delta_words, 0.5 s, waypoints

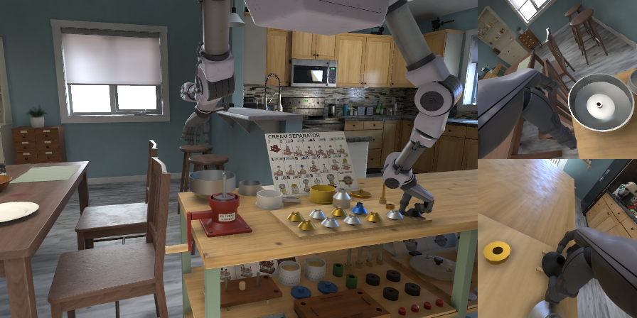R 632 424 1132, -1 100 7, 99 1 12, 30, tips 15 15 109, 24 77 110, 5 43 72, -11 40 66, -27 38 59. L -153 195 1315, 0 100 0, 53 0 -85, 96, tips 15 12 123, 26 -105 124, 5 -106 125, -16 -106 122, -40 -102 103. Base. Camera 1241, 0 19 98, 100 0 0

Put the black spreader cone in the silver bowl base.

R left 1 up 4 tipaway 0 close 16t501504499i500496499m500501497r500500496l500501496 L left 1 B500500500
